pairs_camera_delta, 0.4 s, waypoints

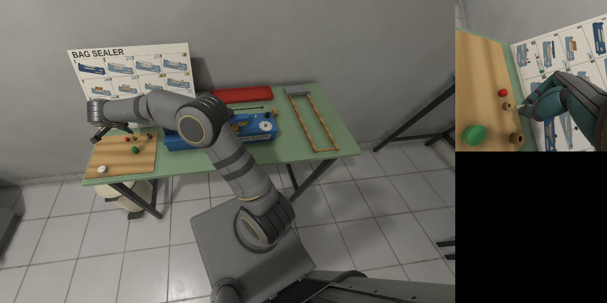R -379 -85 685, 16 43 89, -61 -67 43, 0, tips 13 28 105, 14 42 105, 5 36 59. Base. Head -25 57. Camera 1374, 0 -54 -84

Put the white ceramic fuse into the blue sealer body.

position x=+134 y=-69 z=-77 rotation rx=+0.3 ry=-0.2 rz=+0.0 thumb thumb_x=+1 thumb_y=+6 thumb_z=-2 index index_x=+0 index_y=-2 index_z=-1 middle middle_x=+0 middle_y=+0 middle_z=+0 | base forward=+0 left=+0 turn_left=+0.0
